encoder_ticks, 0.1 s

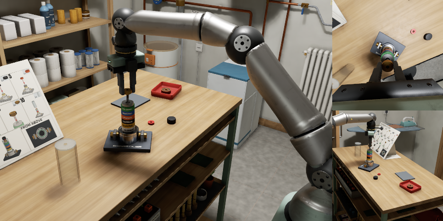R joints 12 43 32 53 -21 88 -145, 676 23 207, 0 0 -100, -38 -93 0, 28. Torso joints 464. Camera 14 778 651, 49 -74 -46, -82 -57 3
2190,2542,2409,2656,1808,3051,394,28,464

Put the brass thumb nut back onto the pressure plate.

2198,2541,2407,2697,1808,3012,400,18,464
